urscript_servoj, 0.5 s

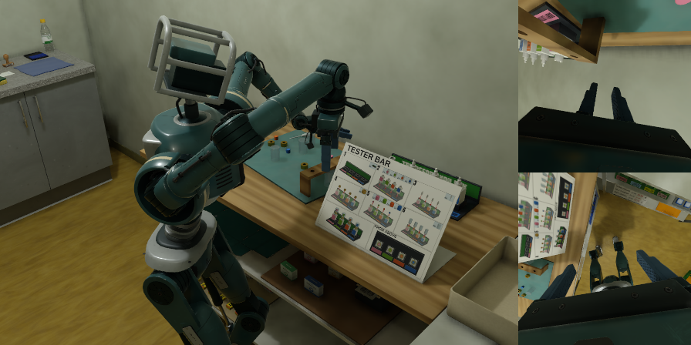R joints 134 18 -102 84 -49 98 -116, 411 -48 447, 0 0 -100, 0 -100 0, 110. L joints 32 107 -85 95 -67 -30 -4, 363 687 147, 86 36 -37, -39 92 0, 27. Torso joints 439. Base. Camera 591 -1204 1073, -26 83 -50, 96 28 -4
servoj([2.3429, 0.3187, -1.7861, 1.4607, -0.8532, 1.7033, -2.0320]) # right
rq_move(0) # right
servoj([0.5525, 1.8699, -1.4864, 1.6626, -1.1677, -0.5261, -0.0747]) # left
rq_move(193) # left
set_torso([0.439])
set_base([0.000, 0.000, 0.0000])

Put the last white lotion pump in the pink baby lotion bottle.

servoj([2.3471, 0.3180, -1.7843, 1.4655, -0.8510, 1.7035, -2.0262]) # right
servoj([0.5528, 1.8721, -1.4914, 1.6620, -1.1771, -0.5314, -0.0632]) # left
set_base([-0.034, 0.024, -0.0364])
